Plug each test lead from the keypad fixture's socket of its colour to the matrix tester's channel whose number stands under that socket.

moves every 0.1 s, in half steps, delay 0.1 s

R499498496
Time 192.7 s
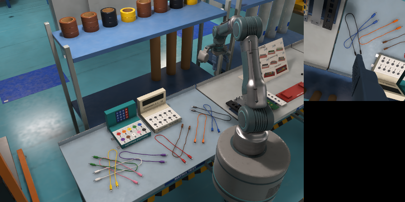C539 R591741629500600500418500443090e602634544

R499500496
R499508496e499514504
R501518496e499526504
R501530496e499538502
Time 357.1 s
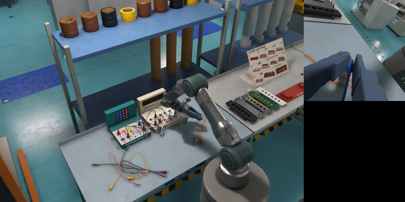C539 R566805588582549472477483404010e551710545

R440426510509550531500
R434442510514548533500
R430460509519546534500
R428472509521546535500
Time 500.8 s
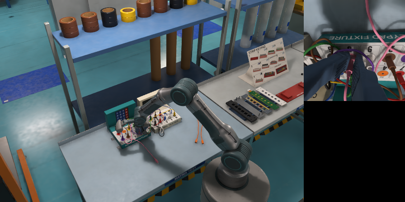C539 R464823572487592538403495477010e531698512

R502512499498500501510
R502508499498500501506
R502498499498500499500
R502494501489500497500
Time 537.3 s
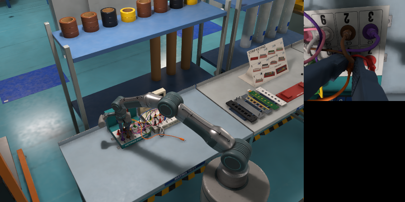C539 R439824573498600509402500478010e516724522

R503498497500500500510
R503498497500500500506
hold
hold
R504498499
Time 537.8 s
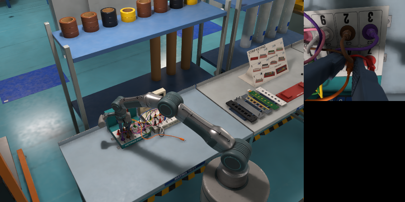C539 R439824573498600509402500478016e516724522

R502496499
R502494499
R502482499
R502464499
R504434499500498500500
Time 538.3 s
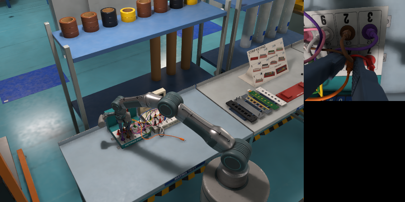C539 R439822573499600509402500478017e517723521

R510412499498496501500
R537406497488488502500
R570416496477480501515
R601444496471474500500
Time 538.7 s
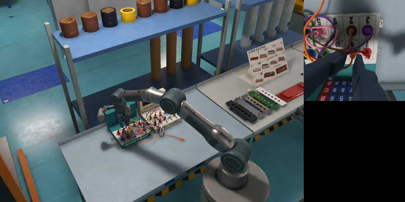C539 R443805572497600503404499472017e524712521

R618476496466470500500
R628494495463468496500
R630496494460466493500
R630496494459466489500
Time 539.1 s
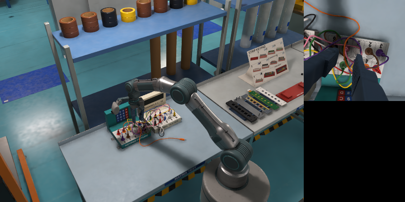C539 R467800572500598480412490453032e536704527

R632496495458464486500
R634500495457464482500
R634502495458464477500
R632510495461466474500
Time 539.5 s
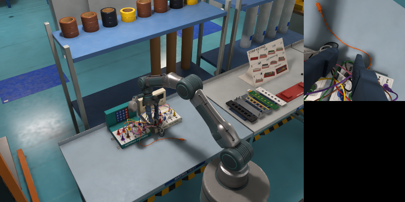C539 R494800571517587455425482436032e541707536

R630518496465468473500
R628532495470470471500
R620546491474472470500
R602562484477476473500
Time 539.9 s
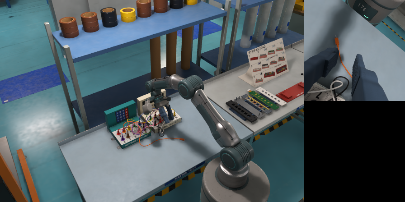C539 R520805570543570443437478425032e543714543

R581572477482480476500
R553566474488486483500
R528552475495490489500
R513534479
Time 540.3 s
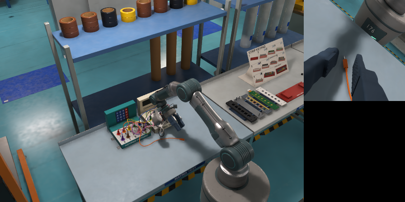C539 R534819566559556442443478421032e540722546

R506522486
R505510494
hold
hold
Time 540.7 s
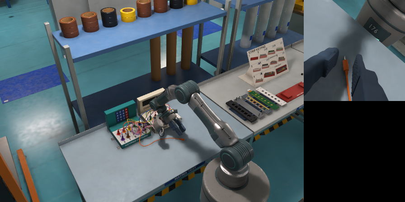C539 R535823564561555443444479420032e539723546

hold
R503504497500488500490
R507510496500474500500
R507512496500466500500
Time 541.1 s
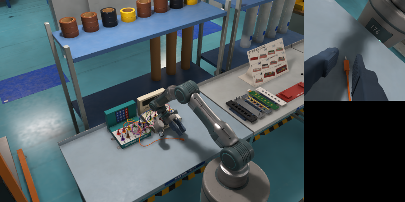C539 R536824564566555448451478415029e537723545

R507512496500466500500
R510512497500468500500
R510514497500470500497
R508518493500480500500
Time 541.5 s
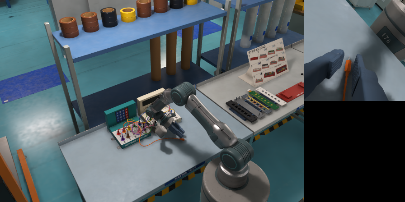C539 R538828564576555465473478406019e533722540

R509522489
R510520491
R508516493
R505508496
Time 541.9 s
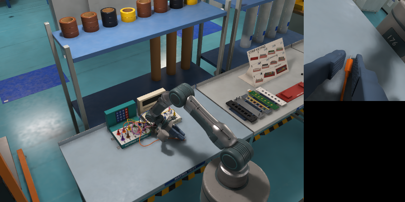C539 R539832562577554468476478405018e531723540

R503504497
R503504497500500500492
hold
hold
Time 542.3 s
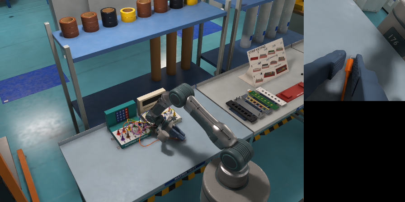C539 R539832562578555469476480405012e531724540

hold
R500500494498506501500
R497498490498512501500
R494498487500520500500
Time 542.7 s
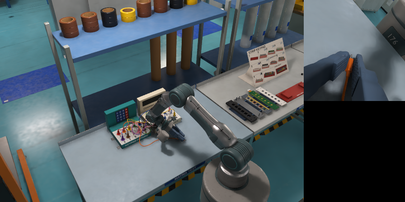C539 R539832561576554465472479406012e532724540

R491498484500524500500
R490498480501528502500
R487498477501530502500
R484498474500532500500
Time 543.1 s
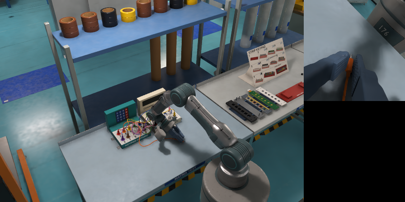C539 R536832558568555451455479413012e534725543

R481498472500534500500
R479498471500538500500
R478498469498538501500
R476498468499540502500
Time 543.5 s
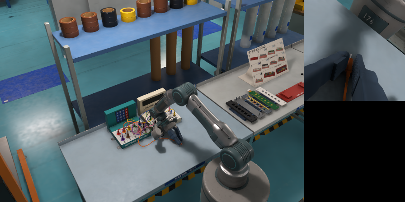C539 R532832552554554435434479428012e537726546

R472498464501540502500
R471498461500540500500
R469498461500540500500
R467498462500540500500
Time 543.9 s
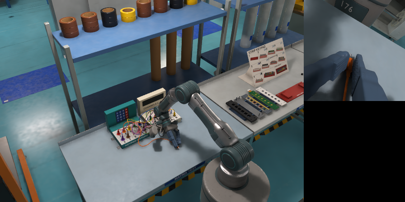C539 R525832544533554423416479450012e540723547

R467498462500540500500
R467498462500538500500
R467498462501538502500
R466498462501536502500
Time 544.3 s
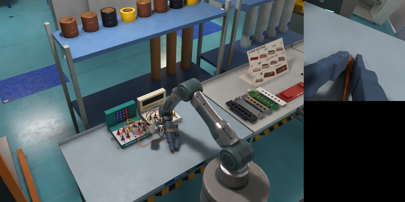C539 R518832537510555417406479475012e543719547

R467498462500534500500
R470498463500530500500
R471498467500528500500
R474498470500526500500
